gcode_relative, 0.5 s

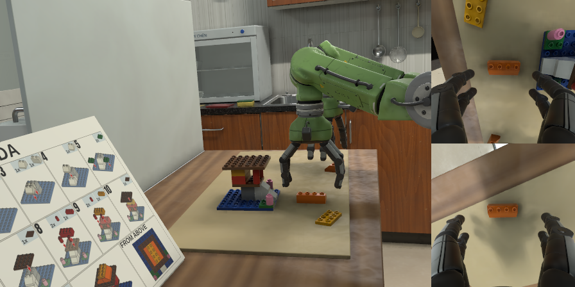R 387 -275 64, 0 0 -100, 29 96 0, 126, tips 18 -74 147, 18 74 147, -18 74 147, -18 -74 147. L 393 -15 54, 0 0 -100, 100 2 0, 99, tips 19 58 147, 18 -58 147, -18 -57 147, -18 58 147. Base. Camera 234 1015 366, 35 -92 -20, -94 -34 -8

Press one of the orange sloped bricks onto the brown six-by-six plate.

T1 G91 G1 X0.2 Y-0.5 Z1.5 A0.0 B0.0 C0.0 S102.3
T1 M100 (thumb) 0.0 14.2 1.7
T1 M100 (index) 0.0 -18.6 1.8
T1 M100 (middle) 0.0 -18.6 1.8
T1 M100 (ring) 0.0 19.6 1.8
T2 G91 G1 X0.7 Y-0.6 Z-23.0 A-0.2 B0.3 C0.3 S68.9
T2 M100 (thumb) 0.0 -12.4 0.0
T2 M100 (index) 0.0 18.3 0.0
T2 M100 (middle) 0.0 19.2 0.0
T2 M100 (ring) 0.0 -18.8 0.0
